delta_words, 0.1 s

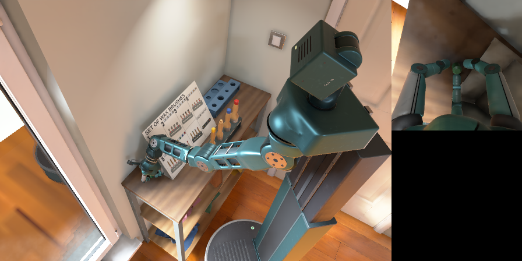R -209 1214 728, -8 98 16, 55 -9 83, 32, tips 0 -24 152, 21 12 153, -21 12 153. Base. Camera 1233, 1 77 64, 100 -1 0

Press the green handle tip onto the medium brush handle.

R right 0 tipaway 0 close 4t500502500i497499500m503498500 B500500500
